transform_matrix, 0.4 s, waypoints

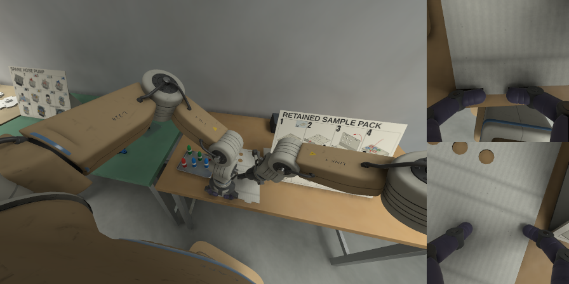R 462 39 18, 36 21 -91, 51 -86 1, 62, tips 0 -40 146, 0 39 147. L 332 120 -3, 5 1 -100, 23 -97 0, 22, tips 0 17 129, 0 -21 129. Base. Camera 91 36 572, 63 31 -71, 44 -90 0
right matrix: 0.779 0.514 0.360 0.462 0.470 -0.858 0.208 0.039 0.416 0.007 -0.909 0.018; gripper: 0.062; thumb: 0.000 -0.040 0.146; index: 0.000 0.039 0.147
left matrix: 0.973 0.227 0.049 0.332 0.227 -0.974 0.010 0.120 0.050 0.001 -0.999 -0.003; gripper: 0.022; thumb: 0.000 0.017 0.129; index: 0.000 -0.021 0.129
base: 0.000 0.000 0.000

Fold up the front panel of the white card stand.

right matrix: 0.782 0.516 0.350 0.461 0.471 -0.857 0.211 0.038 0.408 0.000 -0.913 0.009; gripper: 0.061; thumb: 0.000 -0.039 0.146; index: 0.000 0.039 0.148
left matrix: 0.975 0.219 0.033 0.333 0.219 -0.976 0.002 0.121 0.033 0.005 -0.999 0.006; gripper: 0.007; thumb: 0.000 0.010 0.125; index: 0.000 -0.010 0.124
